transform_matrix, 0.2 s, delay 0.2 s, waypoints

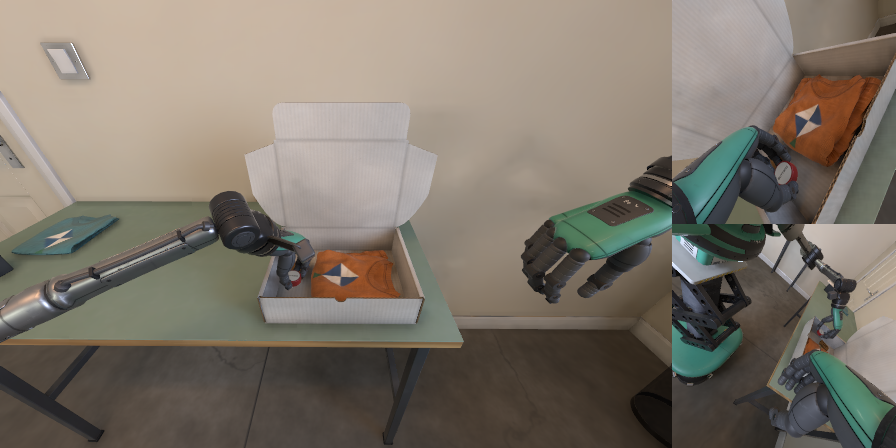R 409 -318 181, 0 -9 -100, -1 100 -9, 32, tips 15 23 124, 21 70 125, 4 70 125, -13 71 122, -28 72 109. L 547 88 64, -1 5 -100, -89 45 3, 28, tips 16 -25 124, 22 -67 125, 4 -69 125, -13 -62 122, -28 -64 109. Base. Head 0 22. Camera 187 0 441, 83 0 -56, 0 -100 0
right matrix: -1.000 -0.007 -0.003 0.409 -0.007 0.996 -0.090 -0.318 0.004 -0.090 -0.996 0.181; gripper: 0.032; thumb: 0.015 0.023 0.124; index: 0.021 0.070 0.125; middle: 0.004 0.070 0.125; ring: -0.013 0.071 0.122; little: -0.028 0.072 0.109
left matrix: -0.454 -0.891 -0.010 0.547 -0.890 0.453 0.052 0.088 -0.042 0.032 -0.999 0.064; gripper: 0.028; thumb: 0.016 -0.025 0.124; index: 0.022 -0.067 0.125; middle: 0.004 -0.069 0.125; ring: -0.013 -0.062 0.122; little: -0.028 -0.064 0.109
base: 0.000 0.000 0.000
head: 0.002 0.382

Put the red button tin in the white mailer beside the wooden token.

right matrix: -1.000 -0.007 0.002 0.409 -0.007 0.996 -0.089 -0.318 -0.002 -0.089 -0.996 0.180; index: 0.021 0.071 0.125; ring: -0.013 0.070 0.123; little: -0.028 0.073 0.109
left matrix: -0.420 -0.907 -0.011 0.546 -0.907 0.419 0.046 0.089 -0.037 0.030 -0.999 0.029; gripper: 0.013; thumb: 0.016 -0.035 0.122; index: 0.021 -0.065 0.124; middle: 0.004 -0.062 0.123; ring: -0.013 -0.063 0.122; little: -0.028 -0.065 0.109
head: -0.001 0.384
